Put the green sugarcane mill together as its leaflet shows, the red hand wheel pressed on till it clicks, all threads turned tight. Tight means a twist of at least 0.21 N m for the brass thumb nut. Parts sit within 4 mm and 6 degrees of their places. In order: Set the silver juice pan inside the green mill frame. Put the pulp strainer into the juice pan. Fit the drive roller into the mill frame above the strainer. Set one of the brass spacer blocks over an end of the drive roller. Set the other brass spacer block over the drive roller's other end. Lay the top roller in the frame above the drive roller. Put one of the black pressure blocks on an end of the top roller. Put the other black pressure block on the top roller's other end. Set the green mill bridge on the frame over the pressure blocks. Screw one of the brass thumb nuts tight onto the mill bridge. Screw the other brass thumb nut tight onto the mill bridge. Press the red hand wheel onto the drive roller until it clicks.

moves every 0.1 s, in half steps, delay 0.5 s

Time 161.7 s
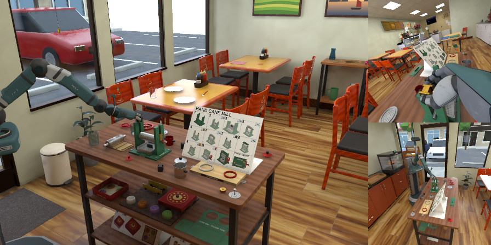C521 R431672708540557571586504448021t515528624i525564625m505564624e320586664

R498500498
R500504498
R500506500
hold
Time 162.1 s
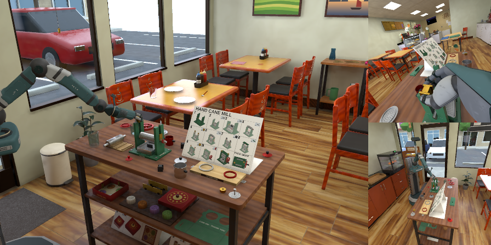C521 R431672708540557571586504448021t515529624i525564625m505565624e320586664

hold
R498502500
R498514502500500502500
R498528502
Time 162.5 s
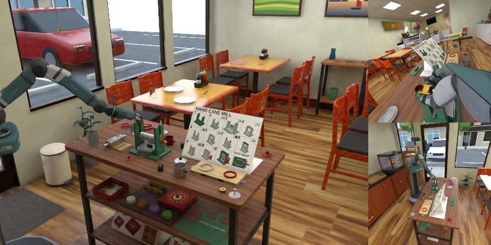C521 R431673708541557571586504448021t515528624i525564625m505565624e320586664

R497540504497500504500
R496548503497498504500
R494546503
R494542503
R496528503500500502500
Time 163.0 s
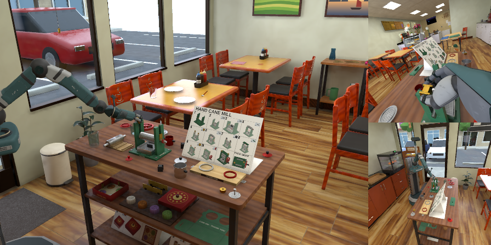C521 R431675708540558571586504448021t515529624i525564625m505565624e321588665

R496518503
R494512503
R494514503
R496512503
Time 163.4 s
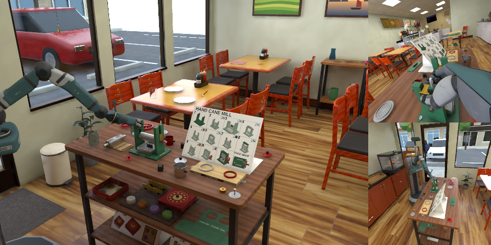C521 R431684708539559571586505449021t515529624i525565625m505565624e325592666

R496508503
hold
hold
R498498500500500500500
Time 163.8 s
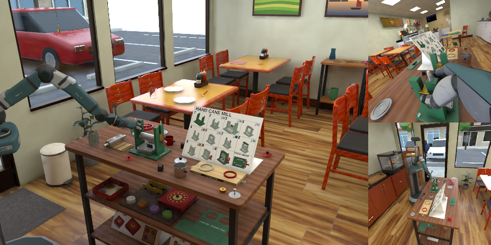C521 R431687708539559571586505449021t515529624i525565625m505565624e326594666

hold
hold
hold
R500498500
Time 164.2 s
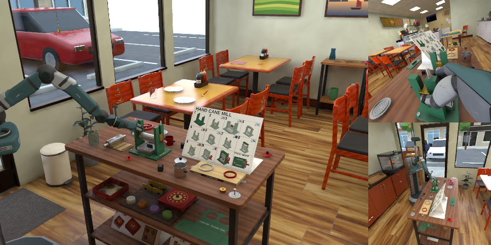C521 R431688708539559571586505449021t515529624i525565625m505565624e326595666

hold
R498498500
hold
Rt501515496i498492498m500493498
Rt500504499i500498499m500498499
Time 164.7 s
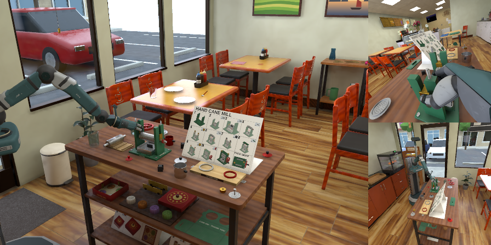C521 R431688708539559571586505449021t515529624i525565625m505565624e326595666

Rt500499500i500501500m500501500
R498500500t500497500i500503500m500503500
Rt500495500i500506500m500505500
Rt500494500i500508500m500508500
Ri500505500m501506501
Ri499502500m501505501
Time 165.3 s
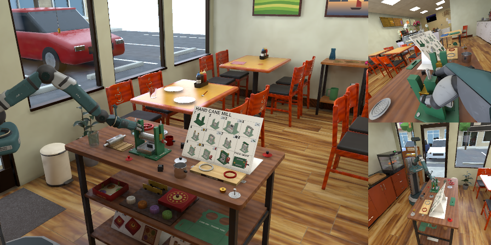C521 R431688708539559571586505449024t515527624i525565625m505566624e326595666

Rt500499500m501503501
Rm501503500
hold
Rm500502500
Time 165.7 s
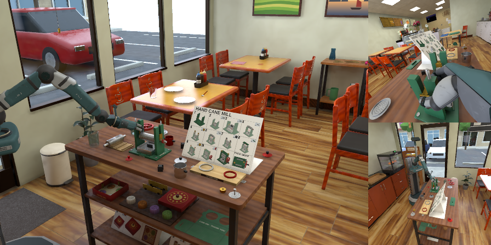C521 R431688708539559571586505449036t515521624i525573625m506572624e326594666

Rm500499500
R500496500m499497500
R497484504500500502500
R495470505
R496452503
R500438502t500492500i500508500m500508500
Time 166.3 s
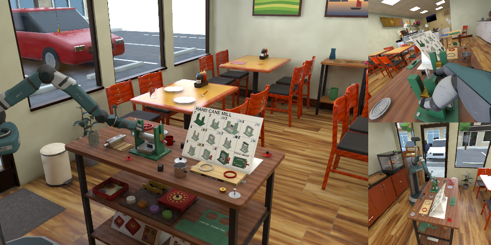C521 R431688708539559571586505449039t515520624i524573625m507576625e326595666

R500434500t500491500i500509500m500509500
R497438494498500500500
R489452476494500501500
R484468457488500500500
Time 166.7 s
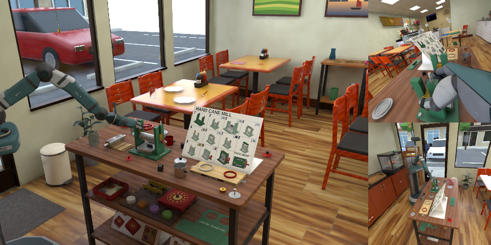C521 R430682709538559571586506449038t515520624i524573625m506573625e324591666

R476484438484498502500
R470496425479498503500
R469500417479500503500
R469502415479500503500
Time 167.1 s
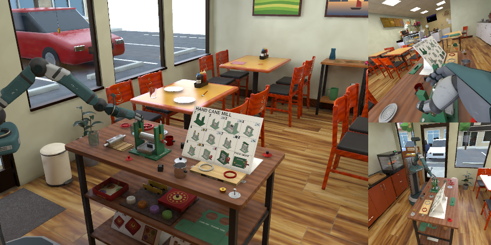C521 R429670706538561570586505449055t515512624i524581625m506582625e318583663

R467504415477498505500
R467504415477498505500
R467502413479500505500
R467502413481500506500
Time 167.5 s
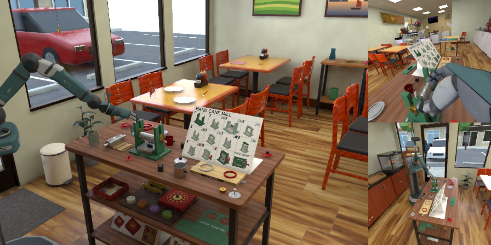C521 R423668691537570561586499449055t515512624i524582625m506582625e312577657

R467502413479500507500
R467504413479500509500
R468504411481500509500
R468504411481500508500
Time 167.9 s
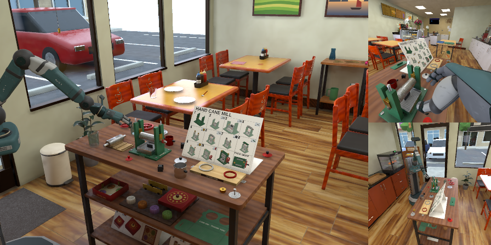C521 R416669673534580549586494450055t515512624i524582625m506582625e307572651

R468504411481500508500
R468504409483500510500
R468504409482500512500
R468504409482500512500
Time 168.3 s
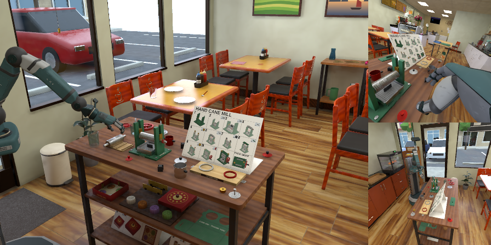C521 R409670654529588537587492451055t515512624i524582625m506582625e302568646

R466502407482500512500
R466504407484500512500
R466504407484500512500
R466504407484500512500
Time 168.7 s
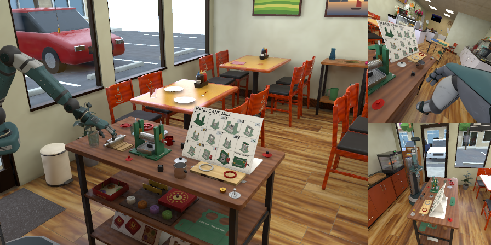C521 R401671635523594525588491452055t515512624i524582625m506582625e298566641

R466504405486500514500
R466504405486500514500
R466504407488500515500
R466504411488500513500
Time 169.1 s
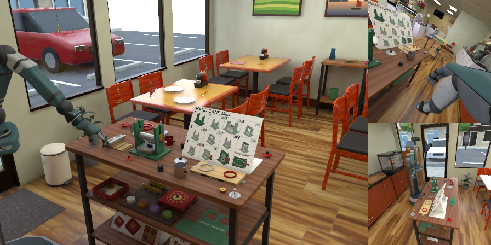C521 R394672616515598514588493454055t515512624i524582625m506582625e295565636

R472504426490500511500
R479502445493500509500
R488502468
R494500485498500502500
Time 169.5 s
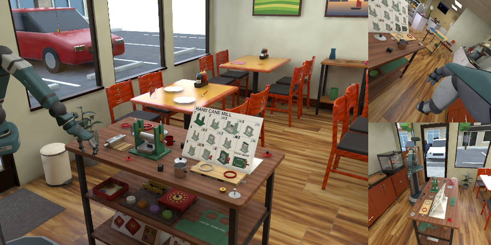C521 R387673597506600504589497454055t515512624i524582625m506582625e294566631

R497500494
hold
hold
hold
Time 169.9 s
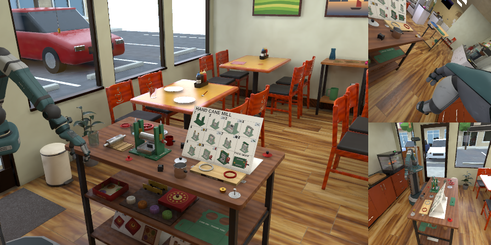C521 R382674585499600500589500455055t515512624i524582625m506582625e294566627

B500500501
B500500504
B500500510
B500500517
B500500524
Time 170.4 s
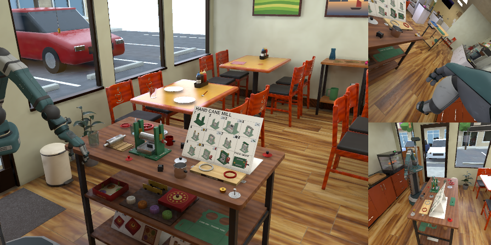C521 R382674585499600499589500455055t515512624i524582625m506582625e294566627

B500500531
B500500537
R500500502 B500500543
B500500548
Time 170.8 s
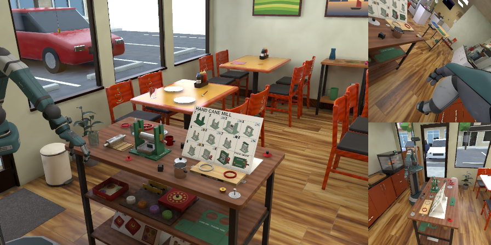C521 R383674588499600499590500457055t515512624i524582625m506582625e294566628

B500500554
B500500559
B500500564
B500500569
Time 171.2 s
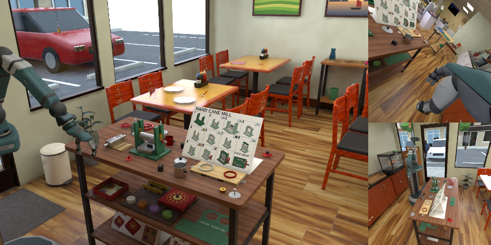C521 R388674603499600499594500467055t515512624i524582625m506582625e295566633

R500498502 B500500573
R500498502500498500500 B500500576
R500500502 B500500579
B500500582
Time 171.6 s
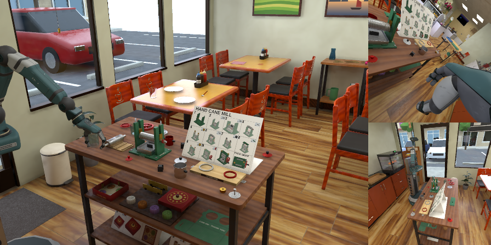C521 R392674628499600499599500483055t515512624i524582625m506582625e295566642

R500500500500500500500 B500500584
B500500585
B500500587
B500500588
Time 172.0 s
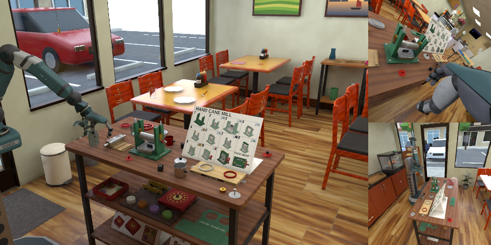C521 R390674661500600499600500506055t515512624i524582625m506582625e293566653

B500500587
B500500587
B500500586
B500500584
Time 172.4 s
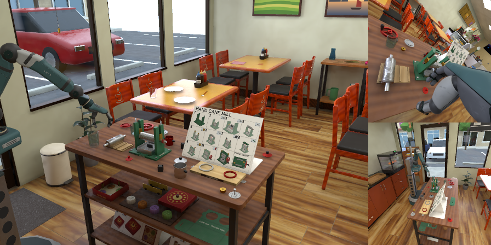C521 R380674696500600499595500531055t515512624i524582625m506582625e288566664

B500500582
B500500579
B500500576
B500500572
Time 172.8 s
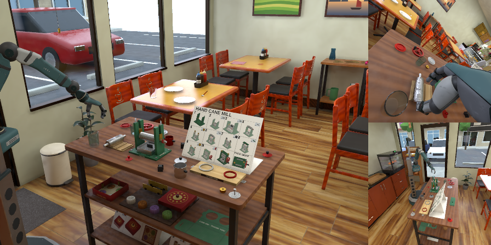C521 R361674728500600499584500554055t515512624i524582625m506582625e280566674

B500500568
B500500563
B500500558
R500500500 B500500553
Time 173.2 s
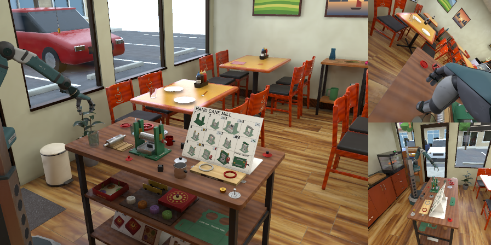C521 R336674753501600499569500572055t515512624i524582625m506582625e270566681

B500500548
B500500542
R500500500 B500500536
B500500529
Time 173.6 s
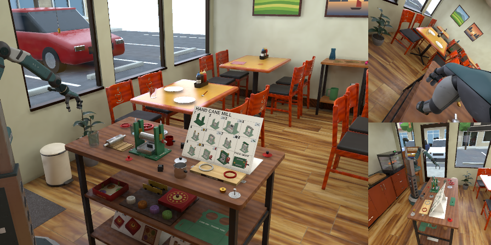C521 R313674768501600499554500584055t515512624i524582625m506582625e262566685

R502500500 B500500522
B500500516
R502500500 B500500509
B501500502
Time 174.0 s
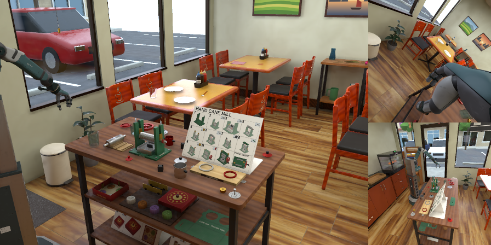C521 R296674775501600499543500590055t515512624i524582625m506582625e256566686

B505500495
B511500488
B518500480
B525500473
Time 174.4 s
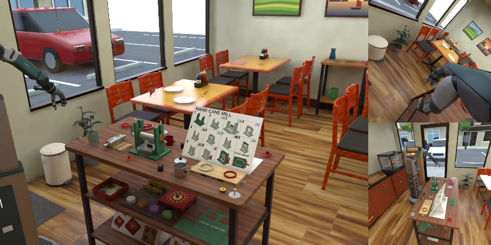C521 R289674778501600499538500592055t515512624i524582625m506582625e253566687

R500500500 B532499466
B538499460
R502502500500502500500 B544498455
B549498449
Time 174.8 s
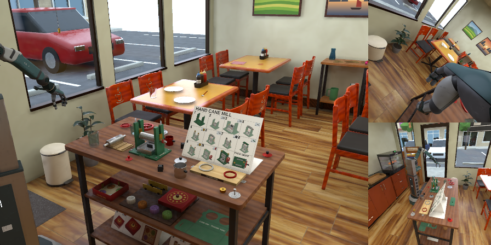C521 R291674780501600499541500591055t515512624i524582625m506582625e252566690

B555497444
R500500502 B559497440
B563496436
B566496432
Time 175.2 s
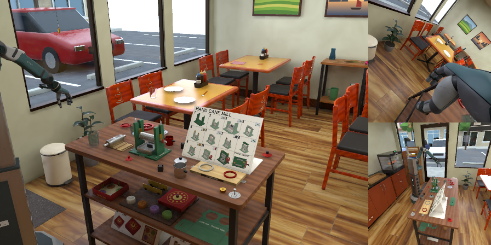C521 R299674787501600499551500586055t515512624i524582625m506582625e250566703

R502500500 B569496430
B572495428
B574495424
B574495424
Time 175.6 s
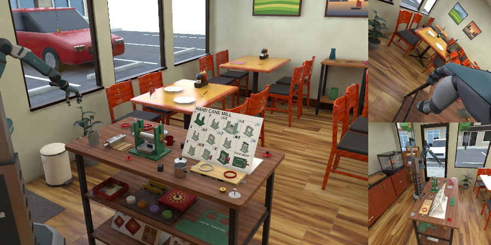C521 R313674797501600499566500575055t515512624i524582625m506582625e250566722

B574495425
B574495425
B573495425
B572494425
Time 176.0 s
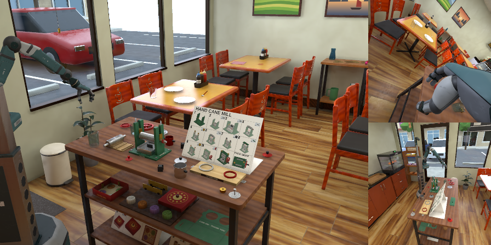C521 R331674806500600499581500559055t515512624i524582625m506582625e254566746

B571495428
B567495434
B563496438
B559496442
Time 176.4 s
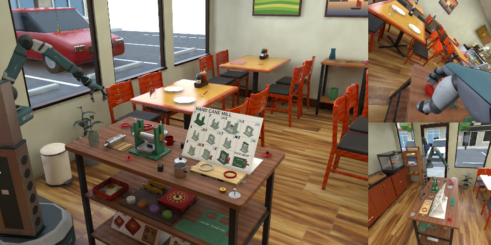C521 R352674810500600499592500540055t515512624i524582625m506582625e263566769

B554496446
B549497450
B544497458
B538498463
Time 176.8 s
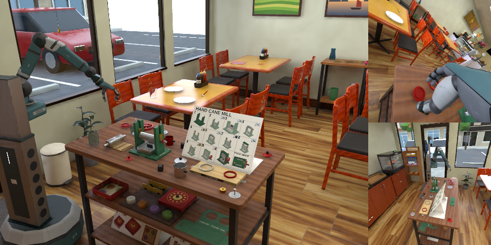C521 R372674810500600499598500520055t515512624i524582625m506582625e277566788

R500500500 B532498469
B525498476
R498498500500500500500 B519499482
R498498502 B512499490
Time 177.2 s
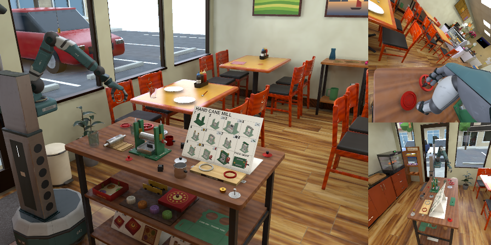C521 R387674807500600499600500505055t515512624i524582625m506582625e289566801

B505499495
B501499490
B500499474
R500500498 B500499456
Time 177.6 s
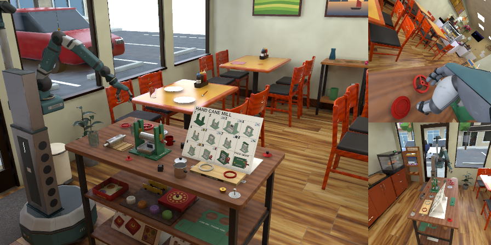C521 R394674805499600499600501497055t515512624i524582625m506582625e296566806

R502502498 B499499443
B499499435
B500499431
B500499433
